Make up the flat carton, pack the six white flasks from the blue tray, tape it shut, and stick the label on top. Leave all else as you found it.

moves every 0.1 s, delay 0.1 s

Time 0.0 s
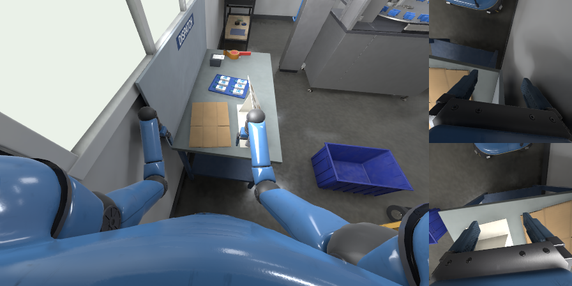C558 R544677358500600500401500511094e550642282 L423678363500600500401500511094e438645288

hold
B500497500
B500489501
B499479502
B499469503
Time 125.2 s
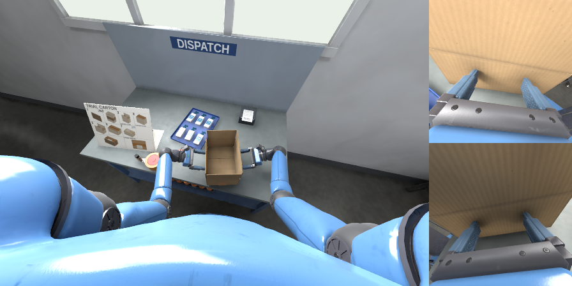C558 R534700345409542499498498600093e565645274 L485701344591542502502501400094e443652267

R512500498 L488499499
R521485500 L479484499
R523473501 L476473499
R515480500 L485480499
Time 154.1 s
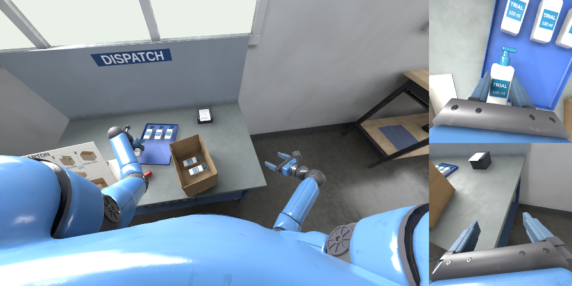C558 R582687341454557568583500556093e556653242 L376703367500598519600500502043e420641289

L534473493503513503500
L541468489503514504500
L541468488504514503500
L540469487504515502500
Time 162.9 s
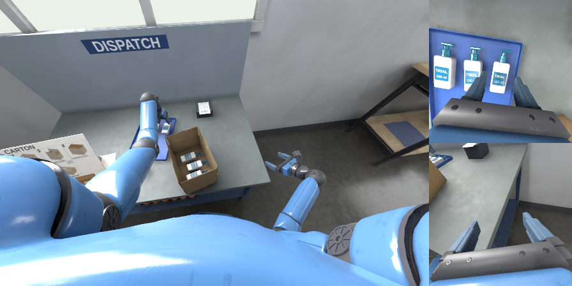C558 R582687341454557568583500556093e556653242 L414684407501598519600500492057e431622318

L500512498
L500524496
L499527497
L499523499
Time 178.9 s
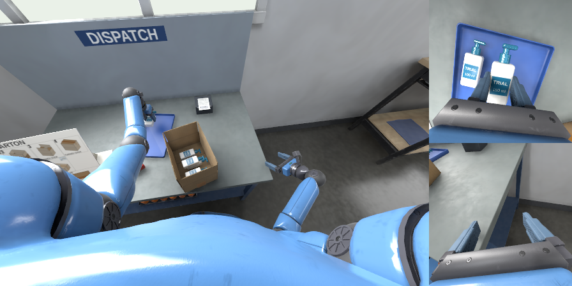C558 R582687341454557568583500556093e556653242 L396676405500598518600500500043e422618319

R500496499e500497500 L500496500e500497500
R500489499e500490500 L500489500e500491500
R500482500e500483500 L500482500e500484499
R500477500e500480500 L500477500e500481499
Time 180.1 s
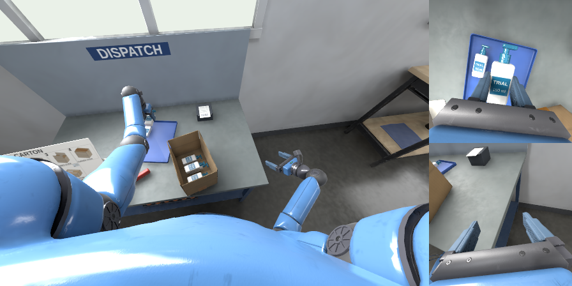C558 R582685341454557568583500556093e556654242 L396674405500598519600500500043e422619319

R500481499e500480500 L500481500e500481500
R500483500e500480500 L500482500e500481499
R500486500e500480500 L500485500e500481499
R500492500e500486500 L500492500e500487499
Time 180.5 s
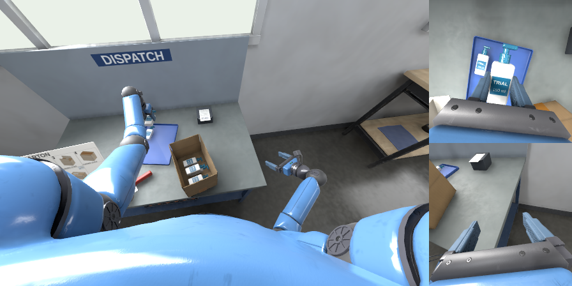C558 R582686341454557568583500556093e556654242 L395675405500598519600500500043e422619319

hold
hold
hold
hold
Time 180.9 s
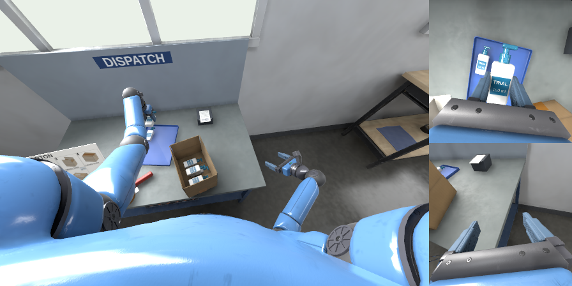C558 R582687341454557568583500556093e556653242 L395676405500598519600500500043e422618319

L503498498501501500500
L515494489502507501500
L528490478502514502500
L534487471502517502500
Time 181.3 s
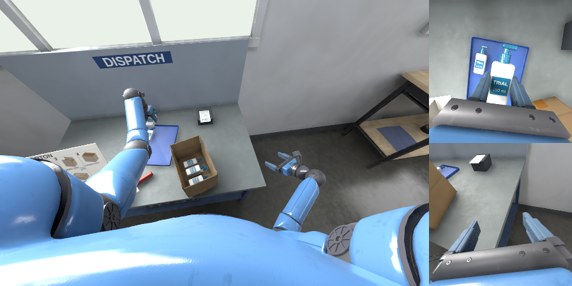C558 R582687341454557568583500556093e556653241 L400674402500598521600501492043e424622316

L535486468503517502500
L536488467503517502500
L535488467502518502500
L535488468503518502500
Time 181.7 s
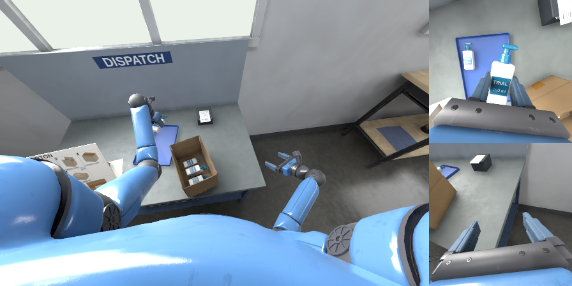C558 R582687342454557568583500556093e555653242 L415669388502597525594506467043e432636302

L536487469504517502500
L537487469504517502500
L536487468505517502500
L535488467505517502500
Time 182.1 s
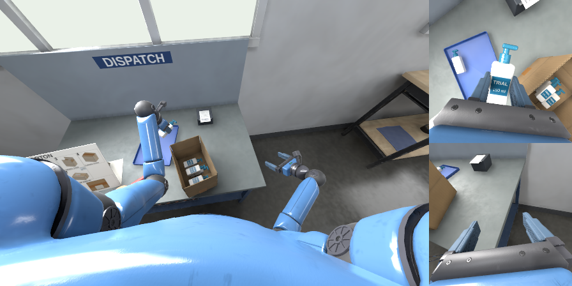C558 R582687341454557568583500556093e556653242 L431663375506595531582513444043e439645289

L535490466505517502500
L536494466504517501500
L536497465503516501500
L535502464502516500500
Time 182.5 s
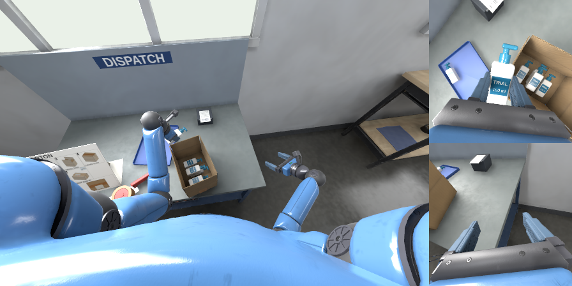C558 R582687341454557568583500556093e556653242 L447659360512593536565520427043e444650275

L535507464501517500500
L534510463500517500500
L532512464499515499500
L521509476498510499500
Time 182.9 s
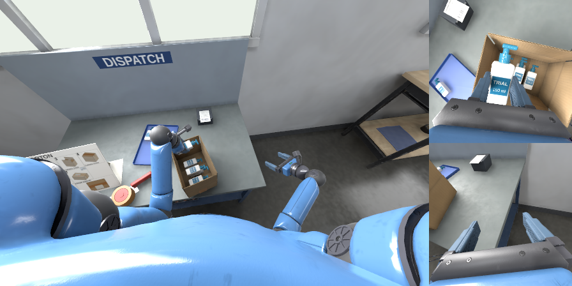C558 R582687341454557568583500556093e556653242 L461663344519592533545521414043e446653260

L508504491
L501501499
hold
hold
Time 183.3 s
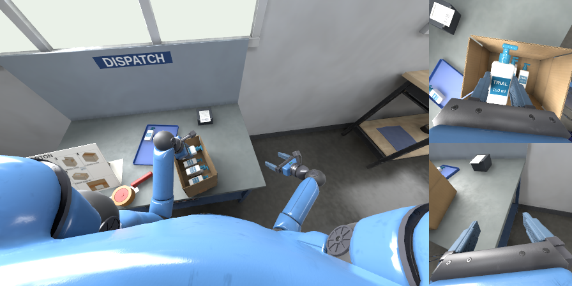C558 R582687341454557568583500556093e556653242 L465665339522593530540520411043e447653255

hold
hold
L499499499
hold
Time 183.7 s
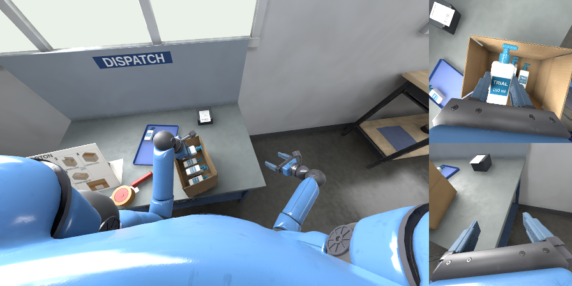C558 R582687342454557568583500556093e556653242 L465664339522593530540520411043e446653255

L500499500
hold
hold
L500523503493501502500
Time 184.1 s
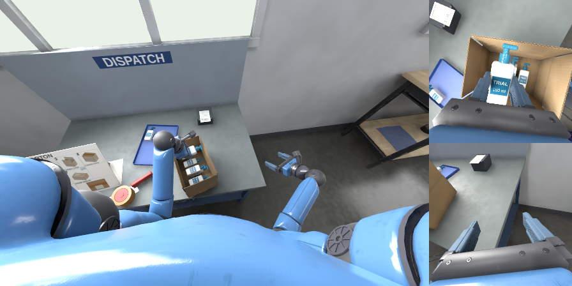C558 R582687341454557568583500556093e556653242 L465664339522593530540520411043e446653255

L499546507485502503500
L497553510485502503500
L495551511489501503500
L493550512494500502500
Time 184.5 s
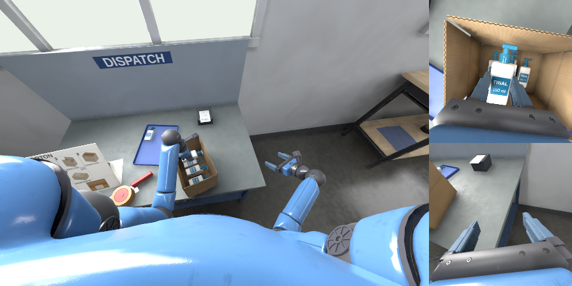C558 R582687341454557568583500556093e556653242 L464683343519598512538504407043e447653260

L493549513497500501500
L494546511
L496542508
L498529505
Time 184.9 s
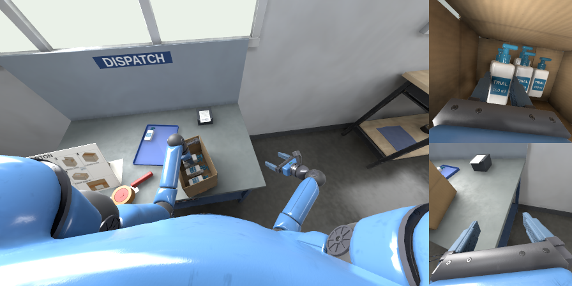C558 R582687341454557568583500556093e556653242 L462705348517598506537499407043e447652264

L499515502501499500514
L499505501501499500511
L500501500
hold
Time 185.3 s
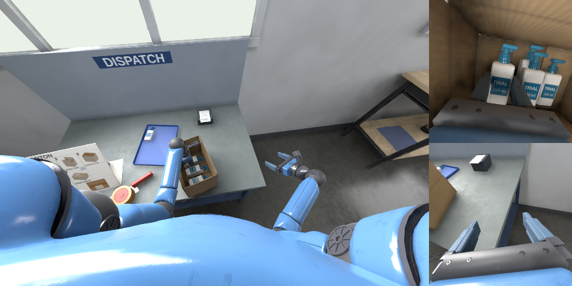C558 R582687341454557568583500556093e556653242 L461711349517598508538500408043e447652264

hold
hold
hold
hold
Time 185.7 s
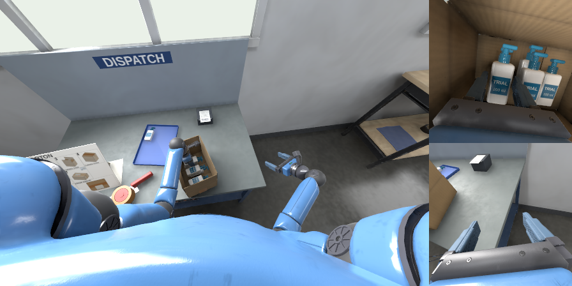C558 R582687341454557568583500556093e556653242 L461711349517598508538501408054e447652264

L500498499
L500487499
L501474498
L503462493
L506454486
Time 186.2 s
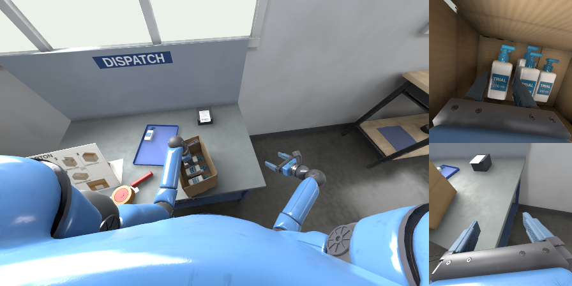C558 R582687341454557568583500556093e556653242 L462705348517598508538501408054e447652264

L506451485501501499500
L506449487504501499500
L506448490510500498500
R500496500 L503451495514499497503
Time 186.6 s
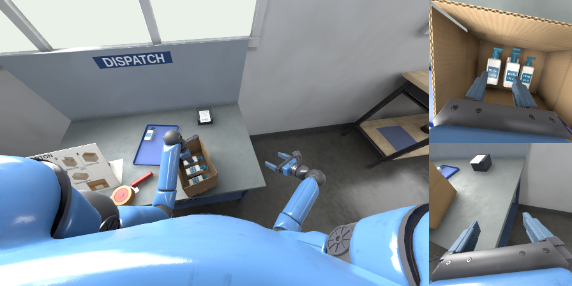C558 R582687341454557568583500556093e556653242 L464684343518598511538504407054e447653261

R500477500 L487464509510494497500
R500458500 L471478524504488497500
R499450501 L463486532502486497500
R499449501 L461488532501485498500
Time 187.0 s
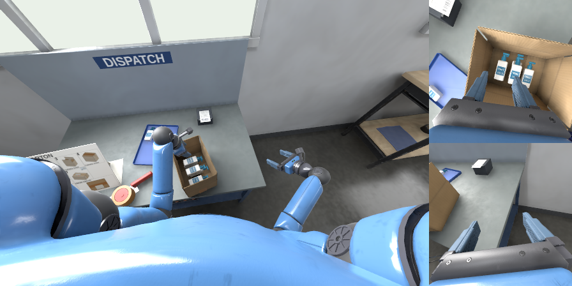C557 R582677342454557568583500556093e556653243 L459668347520594527547515413055e446653262

R499449501 L460489531500485499500
R500449500 L460491530499486499500
R500449500 L460493530499486499500
R500452500 L460494530498486499500
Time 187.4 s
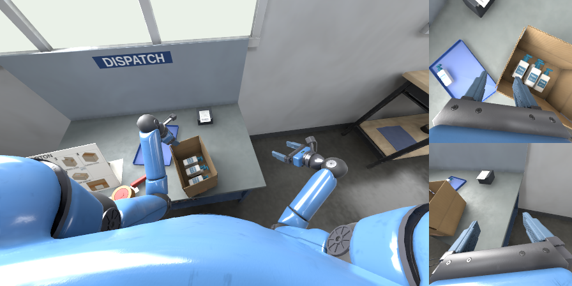C558 R582655341454557568583500556093e560653246 L441663360516594531565513425057e442650275

R499471500 L460495530497486499500
R499491500 L460495530496486500500
L460495529496486500500
L459494528496486499500
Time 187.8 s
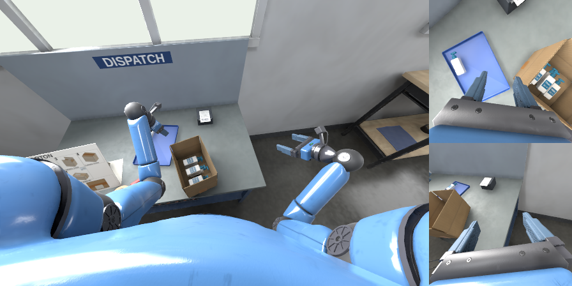C558 R581641341454557568583500556093e564652251 L421661375511595529581508442057e433642292

L459493528496486499500
L460493528496486500500
L460494528496487500500
L459494529497487499500
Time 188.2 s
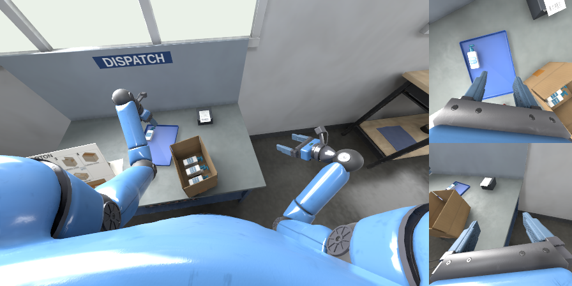C558 R581642341454557568583500556093e564652251 L405658386507597525591504458057e427634303

L460494530498486499500
L460494529498486500500
L461493527498486500500
L463493525498487500500
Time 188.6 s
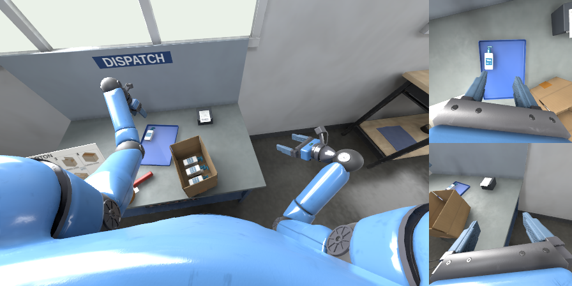C558 R581642341454557568583500556093e564652251 L387656399505598521597500478057e417619316

L476495516499491501500
hold
L500500501
hold
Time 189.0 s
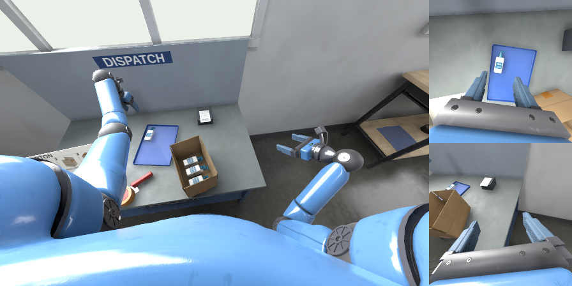C558 R581642341454557568583500556093e564652251 L377654405502598519600500491057e411605323

R501499500
hold
hold
L500501500
